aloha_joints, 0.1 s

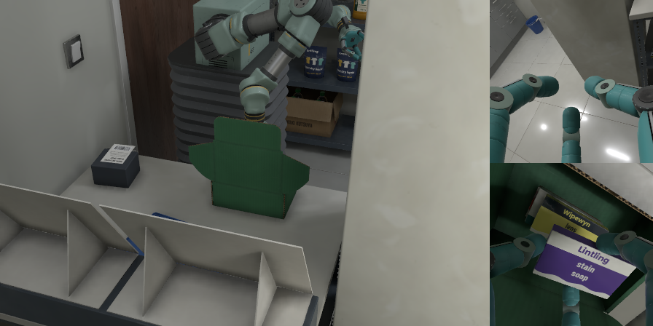R joints 119 6 130 139 91 48 24, 259 -410 124, 2 0 -100, 100 5 2, 54, tips 0 -34 146, 30 17 146, -31 18 146. L joints 1 69 -2 134 -102 41 -114, 434 222 258, 58 -73 -35, -77 -63 4, 28, tips 0 23 147, 19 -11 146, -19 -11 146. Torso joints 442. Base. Camera 775 -1771 1051, -32 78 -54, 93 37 -1
[0.023, 1.202, -0.043, 2.335, -1.782, 0.715, -1.985, 0.20, 0.000, 0.023, 0.147, 0.019, -0.011, 0.146, -0.019, -0.011, 0.146, 2.082, 0.099, 2.276, 2.428, 1.580, 0.845, 0.425, 0.38, 0.000, -0.034, 0.146, 0.030, 0.017, 0.146, -0.031, 0.018, 0.146, 0.442, 0.000, 0.000, 0.000]

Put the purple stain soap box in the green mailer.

[0.022, 1.201, -0.042, 2.335, -1.782, 0.714, -1.987, 0.21, 0.000, 0.023, 0.147, 0.019, -0.011, 0.146, -0.019, -0.011, 0.146, 1.921, 0.139, 2.333, 2.395, 1.729, 0.910, 0.288, 0.28, 0.000, -0.028, 0.144, 0.019, 0.014, 0.143, -0.020, 0.012, 0.143, 0.442, 0.000, 0.000, 0.000]
